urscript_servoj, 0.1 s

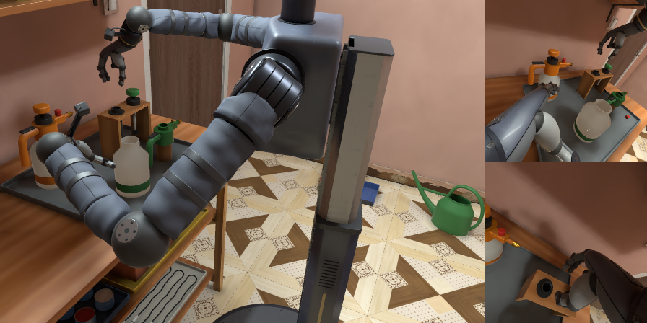R joints 79 47 -74 100 -130 85 -113, 615 -241 1090, -1 0 -100, 96 -30 -1, 47, tips 16 18 124, 23 80 125, 6 80 125, -10 40 65, -21 39 59. L joints 35 41 -40 98 89 -53 19, 514 80 1002, -33 -68 -65, -91 42 2, 96, tips 15 36 106, 21 -129 107, 4 -130 108, -13 -131 104, -30 -124 85. Torso joints 782. Base. Camera -32 962 1558, 16 -86 -49, -97 -21 6
servoj([1.3735, 0.8156, -1.2909, 1.7438, -2.2736, 1.4849, -1.9636]) # right
rq_move(131) # right
set_thumb([0.016, 0.018, 0.124]) # right
set_index([0.023, 0.080, 0.125]) # right
set_middle([0.006, 0.080, 0.125]) # right
set_ring([-0.010, 0.040, 0.065]) # right
set_little([-0.021, 0.039, 0.059]) # right
servoj([0.6045, 0.7211, -0.7068, 1.7164, 1.5618, -0.9281, 0.3344]) # left
rq_move(0) # left
set_thumb([0.015, 0.036, 0.106]) # left
set_index([0.021, -0.129, 0.107]) # left
set_middle([0.004, -0.130, 0.108]) # left
set_ring([-0.013, -0.131, 0.104]) # left
set_little([-0.030, -0.124, 0.085]) # left
set_torso([0.782])
set_base([0.000, 0.000, 0.0000])

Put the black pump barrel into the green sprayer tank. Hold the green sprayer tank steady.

servoj([1.3032, 0.8212, -1.3230, 1.7405, -2.3410, 1.4090, -1.9281]) # right
rq_move(104) # right
set_thumb([0.015, 0.011, 0.124]) # right
set_index([0.024, 0.082, 0.126]) # right
set_middle([0.007, 0.083, 0.125]) # right
set_ring([-0.010, 0.040, 0.066]) # right
servoj([0.5140, 0.5212, -0.6463, 1.4109, 1.8573, -0.9770, -0.0905]) # left
set_ring([-0.013, -0.131, 0.105]) # left
set_little([-0.030, -0.125, 0.083]) # left
set_base([0.000, 0.000, -0.0003])
